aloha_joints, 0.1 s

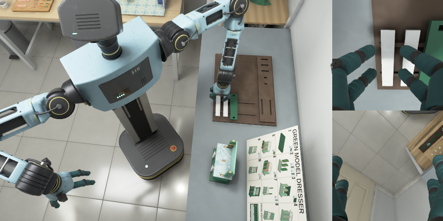R joints 45 102 -26 131 -70 99 125, 315 -355 438, 0 0 -100, 0 100 0, 112, tips 19 -66 131, 19 66 131, -19 66 131, -19 -66 131. L joints 15 96 -78 120 52 -35 -86, 203 417 73, 0 0 -100, 65 76 0, 30, tips 19 23 131, 19 -23 131, -19 -23 131, -19 23 131. Torso joints 864. Base. Camera 605 -94 1261, -38 17 -91, 55 83 -7
[0.261, 1.677, -1.369, 2.086, 0.904, -0.605, -1.495, 0.27, 0.019, 0.023, 0.131, 0.019, -0.023, 0.131, -0.019, -0.023, 0.131, -0.019, 0.023, 0.131, 0.793, 1.788, -0.459, 2.292, -1.223, 1.725, 2.188, 1.00, 0.019, -0.066, 0.131, 0.019, 0.066, 0.131, -0.019, 0.066, 0.131, -0.019, -0.066, 0.131, 0.864, 0.000, 0.000, 0.000]

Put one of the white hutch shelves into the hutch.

[0.258, 1.660, -1.373, 2.071, 0.893, -0.601, -1.489, 0.27, 0.019, 0.023, 0.131, 0.019, -0.023, 0.131, -0.019, -0.023, 0.131, -0.019, 0.023, 0.131, 0.793, 1.788, -0.458, 2.291, -1.223, 1.725, 2.189, 1.00, 0.019, -0.066, 0.131, 0.019, 0.066, 0.131, -0.019, 0.066, 0.131, -0.019, -0.066, 0.131, 0.864, 0.000, 0.000, 0.000]
